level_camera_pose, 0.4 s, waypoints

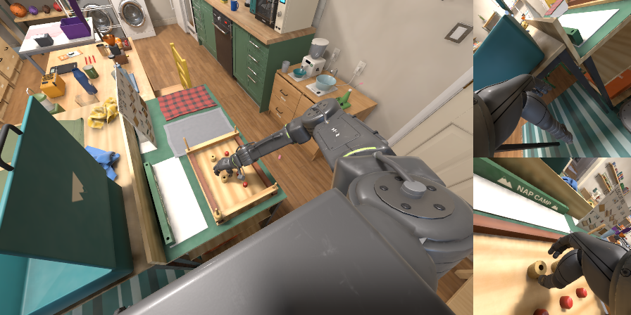R -59 704 382, -3 100 1, -97 -3 22, 43, tips 13 11 104, 20 67 105, 5 67 105, -9 34 55, -18 33 50. L -325 715 -142, 0 100 0, 47 0 -88, 81, tips 13 10 103, 18 -89 104, 3 -90 105, -11 -90 102, -24 -88 86. Base. Camera 1606, 0 83 56, 100 0 0
R485676345497600501403497522043t500500500i500500500m500500500r500500500l500500500 L419679215500600500547500412081t500500500i500500500m500500500r500500500l500500500 B500500500

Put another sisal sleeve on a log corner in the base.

R485684345496600501403496522043t499499500
